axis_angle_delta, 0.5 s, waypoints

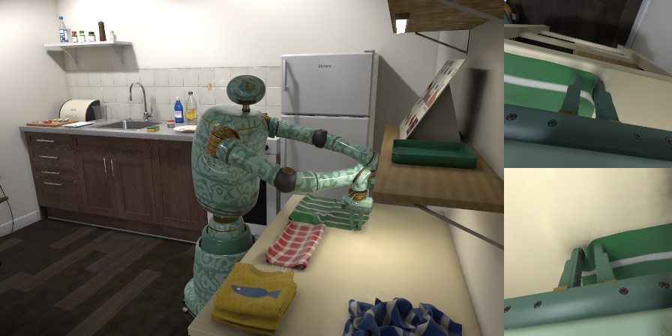R 632 -151 774, 0 1 -100, -100 8 0, 19. L 652 138 774, 1 1 -100, 100 -1 1, 20. Base. Camera 725 -1521 1392, -34 90 -27, 94 35 -2

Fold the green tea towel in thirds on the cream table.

right position: -0.7 0.0 -0.3; gripper: 1.0
left position: -0.8 0.0 -0.2; rotation: -0.40 0.87 0.29 0.1; gripper: 1.0
base: 0.0 0.0 0.0
